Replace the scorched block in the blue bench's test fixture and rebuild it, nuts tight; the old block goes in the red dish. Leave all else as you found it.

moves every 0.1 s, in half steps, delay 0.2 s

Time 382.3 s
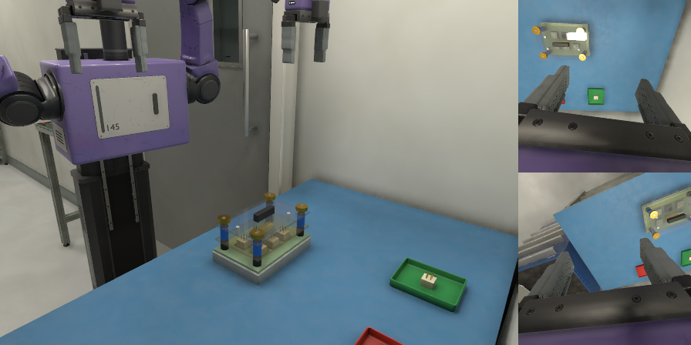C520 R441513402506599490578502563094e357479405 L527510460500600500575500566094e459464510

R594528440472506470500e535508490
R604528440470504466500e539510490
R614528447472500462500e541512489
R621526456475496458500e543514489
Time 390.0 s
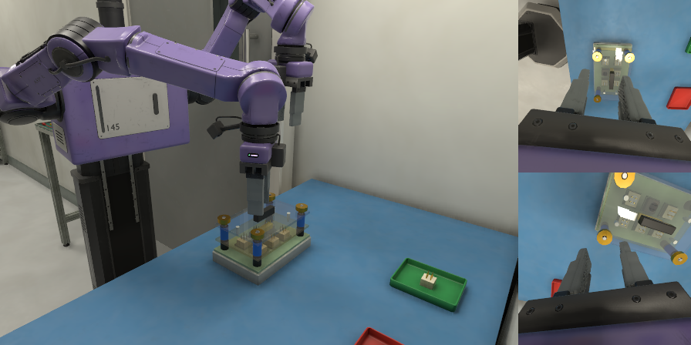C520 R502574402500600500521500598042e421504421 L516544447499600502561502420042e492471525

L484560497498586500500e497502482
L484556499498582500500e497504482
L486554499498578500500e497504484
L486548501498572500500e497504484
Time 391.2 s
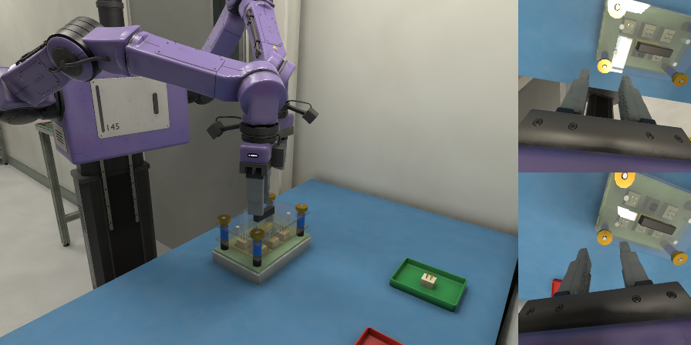C520 R502574402500600500521500598042e421504421 L509572447500600501435500424042e491472516

L498502500
hold
L500500500
hold
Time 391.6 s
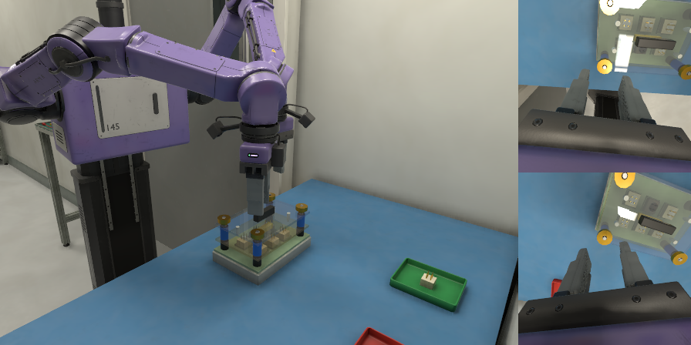C520 R502574402500600500521500598042e421504421 L509573447500600500428500430042e491472515

hold
R500502500500530500500 L500506500500488500500
R500506500500562500500 L500516500502474500500
R500510500500592500500 L500526500502454500500
R500514500500606500500 L500532500500444500500
R500516500500614500500e504504504 L500530500500446500500
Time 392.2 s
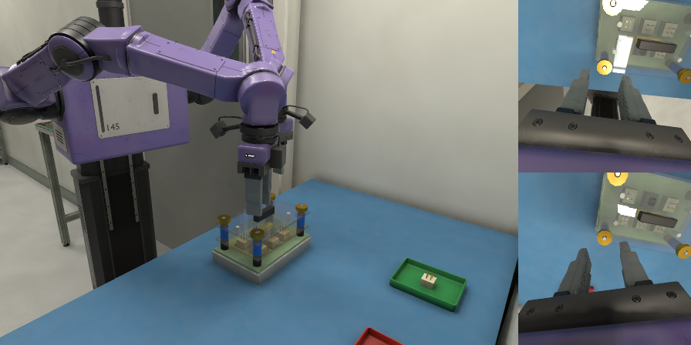C520 R502574402500600500538500593042e421504422 L509575447500600500434500425042e491472514

R500514500500618500500e502506498 L500524500500458500500
R500514500500618500500e500508496 L500514500500476500500
R500514500500618500500e502506500 L500506500500490498500
R500514500500618500500e502506500
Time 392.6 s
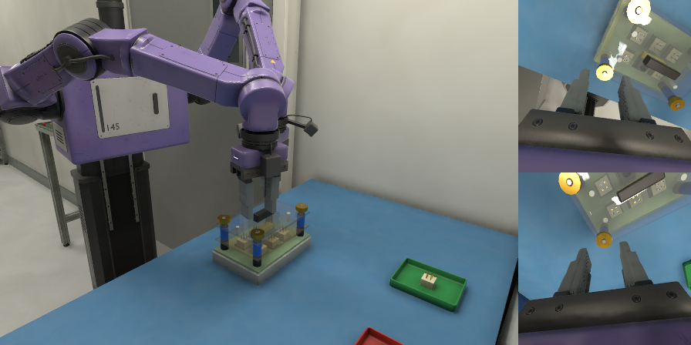C520 R502577402500600500589500546042e422504423 L509580447499600500461500408042e488473509

R500514502500616500500e500506496
R500512500500604500500e500506498
R500510500500584500500
R500506500500552500500
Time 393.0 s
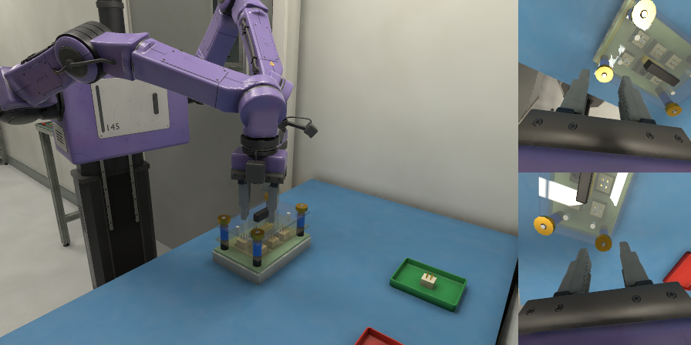C520 R502579402500600500596500472042e423505423 L509581447500600500466501406042e487473508

hold
hold
hold
R498510500 L498510500
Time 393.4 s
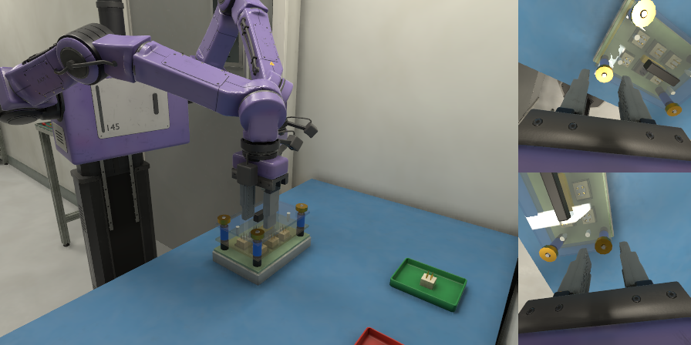C520 R502581402499600500578501437042e423506424 L509581447500600500465501406042e487473508

R498522500500500498500 L498522502
R498532500 L498532504
R498534500 L498534502
R498532500 L498532500
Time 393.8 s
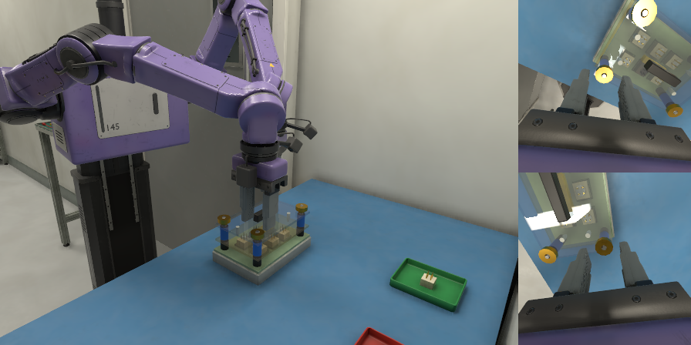C520 R502583402500600500578500437042e423506423 L509582447500600500465500406042e487473507

R498526500 L498526500
R500516500 L500516502
hold
hold
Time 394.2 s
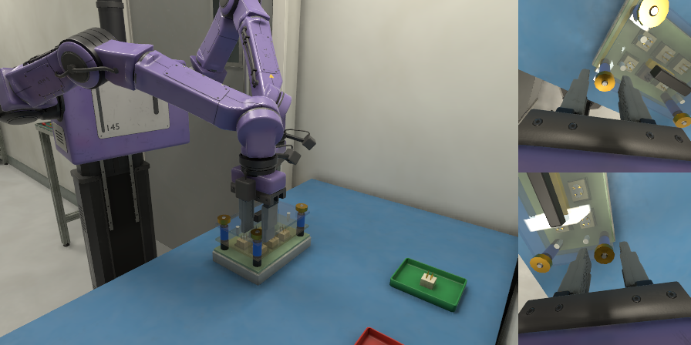C520 R501588402500600500578500437042e424508423 L509588447500600501465501406042e488476504

R500498502500500500460 L500500500500500502460
R498500500500500500460 L500500500500500502460
R500500500500500500473 L500500500500500500466
hold
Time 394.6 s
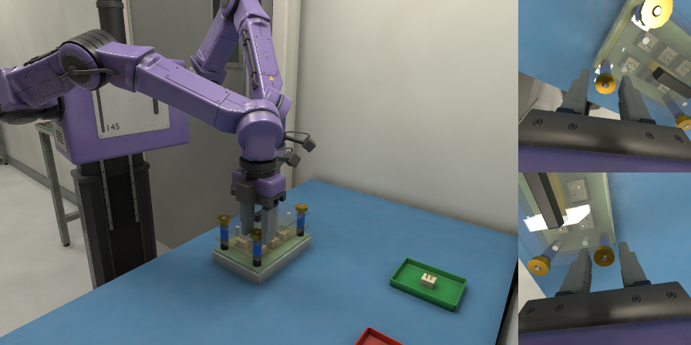C520 R501589402500600500578500437027e424508423 L509589447500600500465500406034e489476504

L500500502500500500500
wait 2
R500500500500450500500 L500500502500450500500
R500500500500400500500 L500500502500400500500
R500500500500366500500 L500500500500366500500e436490462
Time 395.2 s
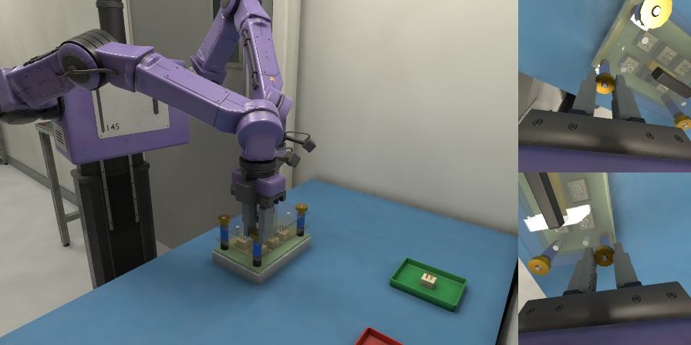C520 R501589402500600500579500438027e424508423 L508589447500600500467500406025e489476504

R500500500500362500500e488514473 L500500502502360500500
R500500500500360500500 L500500502502360500500
R500500500500360500500 L500500502502360498500
R500500500500360500500 L500500502502360498500e461504478
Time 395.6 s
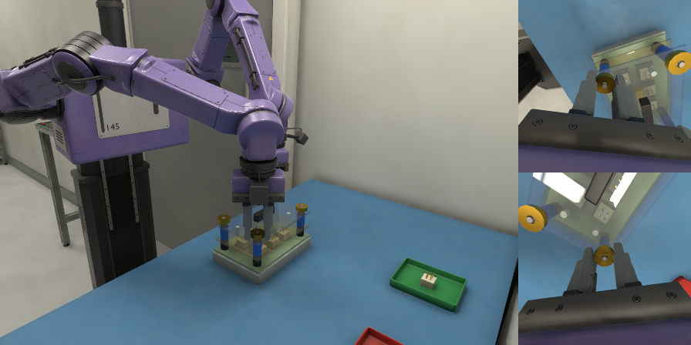C520 R501589402500600500599500516027e423510420 L508589447499600499547500412025e480474499

R500500500500362500500 L500500502502360500500e477502487
R500500500500362500500 L500498502502360500500e490502495
R500500500500360500500 L500500502500360500500e496500498
R500500500500360500500 L500500502500360500500e500500500
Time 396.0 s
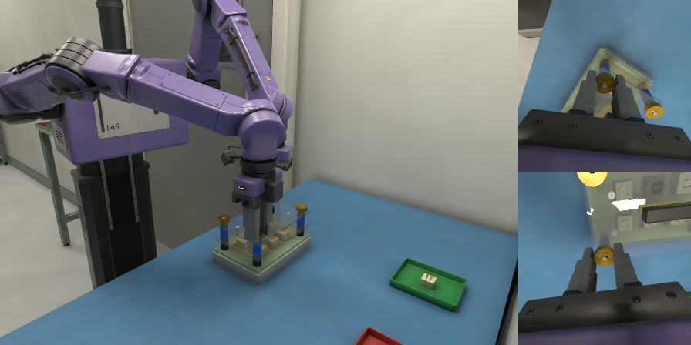C520 R501589402500600500549500587027e421513416 L509589447500600499598500481025e472475494

R500500500500376500512 L500500502500376502514e506498502
R500500500500460500500 L500500502500460502500e525498514
R500500500500554500500 L500500502500554500500
R500500502500618500500 L500500502500618500500
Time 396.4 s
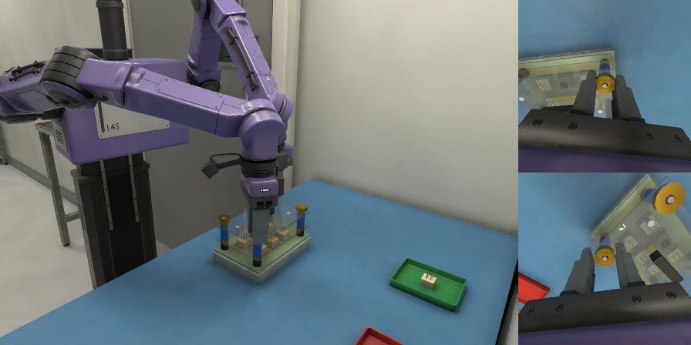C520 R501589402500600500470500595039e420516412 L509589447500600500580500560025e472475494

R500498502500638500500e505484514 L500500502500638500500
R500498502500640500500 L500500502500642500500
R500500502500640500500 L498498500500642500500
R500500500500640500500 L498498500500640500500
